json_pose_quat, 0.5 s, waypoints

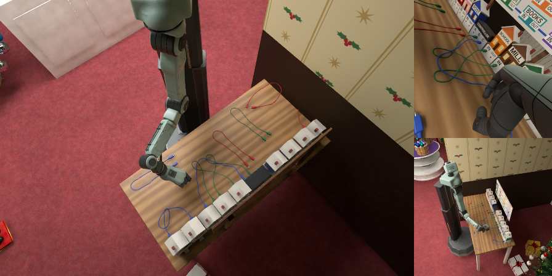R 479 -28 59, 6 3 -100, 32 94 4, 10, tips 22 35 128, 24 77 130, 8 53 89, -13 49 80. Base. Camera 823 172 1485, -38 -3 -92, 1 100 -4
{"arm": {"position": [0.479, -0.028, 0.059], "rotation": [0.026, 0.165, 0.986, 0.018], "gripper": 0.010, "thumb": [0.022, 0.035, 0.128], "index": [0.024, 0.077, 0.130], "middle": [0.008, 0.053, 0.089], "ring": [-0.013, 0.049, 0.080]}, "base": [0.000, 0.000, 0.000]}

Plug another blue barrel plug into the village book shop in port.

{"arm": {"position": [0.406, -0.101, 0.053], "rotation": [-0.147, 0.407, 0.899, 0.073], "gripper": 0.011, "thumb": [0.023, 0.035, 0.128]}, "base": [0.000, 0.000, 0.001]}
